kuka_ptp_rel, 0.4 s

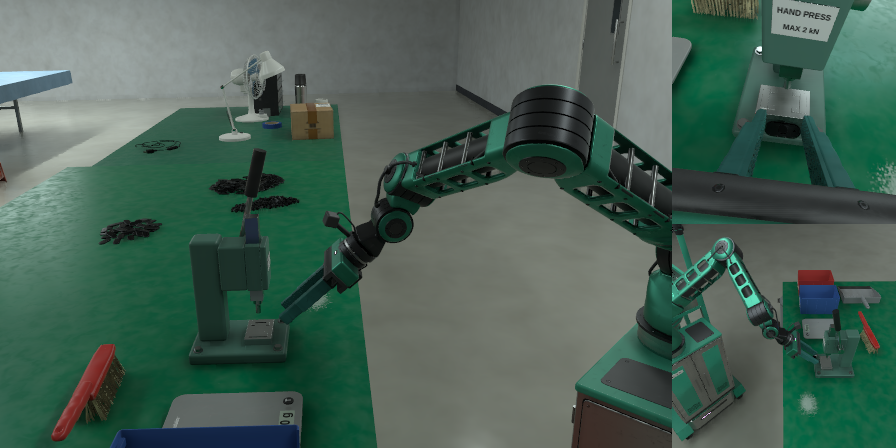R joints -76 56 -71 111 -52 -23 -171, 850 396 78, 53 52 -67, 70 -71 0, 43. Camera 23 1094 629, 66 -67 -33, -72 -70 -2

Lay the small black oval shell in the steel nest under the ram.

PTP_REL {A1 2.55, A2 2.36, A3 2.21, A4 -7.73, A5 1.77, A6 1.93, A7 4.63}
GRIP(40.5)
